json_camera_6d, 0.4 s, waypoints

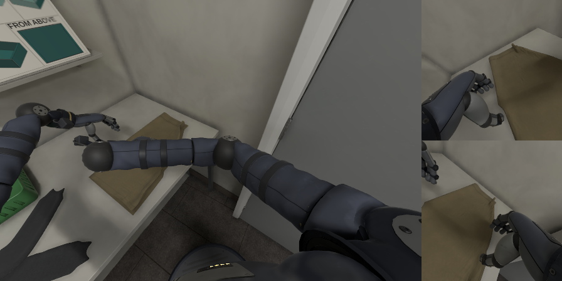R -248 59 572, -10 55 83, 37 -75 54, 63, tips 15 8 124, 21 86 125, 4 85 125, -13 86 122, -27 88 109. L -436 -24 647, 17 64 75, -44 73 -53, 63, tips 15 -8 124, 21 -86 125, 4 -86 125, -12 -86 121, -27 -88 109. Base. Head -14 49. Camera 969, 0 -66 -75
{"right": {"position": [-0.248, 0.059, 0.572], "rotation": [-0.924, -0.360, 0.132, 0.371, -0.755, 0.541], "gripper": 0.063, "thumb": [0.015, 0.008, 0.124], "index": [0.021, 0.086, 0.125], "middle": [0.004, 0.085, 0.125], "ring": [-0.013, 0.086, 0.122], "little": [-0.027, 0.088, 0.109]}, "left": {"position": [-0.436, -0.024, 0.647], "rotation": [0.884, 0.241, -0.401, -0.438, 0.728, -0.527], "gripper": 0.063, "thumb": [0.015, -0.008, 0.124], "index": [0.021, -0.086, 0.125], "middle": [0.004, -0.086, 0.125], "ring": [-0.012, -0.086, 0.121], "little": [-0.027, -0.088, 0.109]}, "base": [0.000, 0.000, 0.000], "head": [-0.250, 0.851]}

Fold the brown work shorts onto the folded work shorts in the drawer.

{"right": {"position": [-0.250, 0.061, 0.571], "rotation": [-0.924, -0.359, 0.132, 0.371, -0.756, 0.540], "gripper": 0.063, "thumb": [0.015, 0.008, 0.124], "index": [0.021, 0.086, 0.125], "middle": [0.004, 0.086, 0.125], "ring": [-0.013, 0.086, 0.122], "little": [-0.027, 0.088, 0.109]}, "left": {"position": [-0.439, -0.023, 0.644], "rotation": [0.884, 0.241, -0.401, -0.437, 0.730, -0.526], "gripper": 0.063, "thumb": [0.015, -0.008, 0.124], "index": [0.021, -0.085, 0.125], "middle": [0.004, -0.086, 0.125], "ring": [-0.012, -0.085, 0.121], "little": [-0.027, -0.088, 0.109]}, "base": [0.000, 0.000, -0.053], "head": [-0.251, 0.851]}
